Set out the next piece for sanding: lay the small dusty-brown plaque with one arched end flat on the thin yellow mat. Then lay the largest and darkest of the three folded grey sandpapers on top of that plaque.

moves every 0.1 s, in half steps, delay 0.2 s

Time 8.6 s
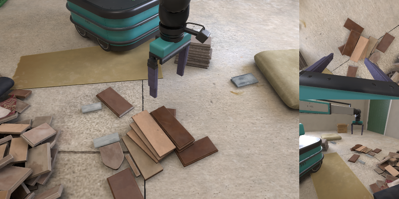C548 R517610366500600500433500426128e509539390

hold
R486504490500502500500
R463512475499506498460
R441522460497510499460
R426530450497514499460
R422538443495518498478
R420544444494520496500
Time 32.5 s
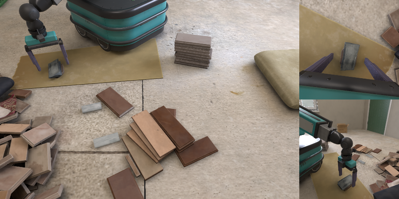C548 R377653449500600500408500460128e392574468

R501438502
R500454500
R499466498
R500482500
R500492500
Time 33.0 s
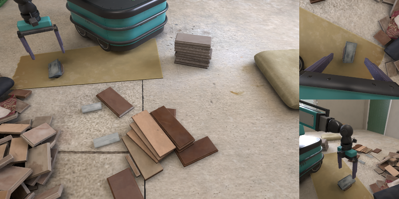C548 R377638450500600500408500460128e392562469

hold
hold
hold
hold
hold
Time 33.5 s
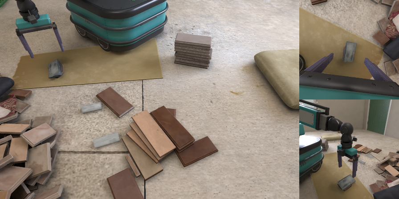C548 R377637450500600500408500460128e392561469

hold
hold
hold
hold
hold
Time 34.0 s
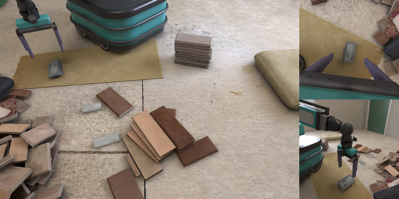C548 R377637450500600500408500460128e392561469

done
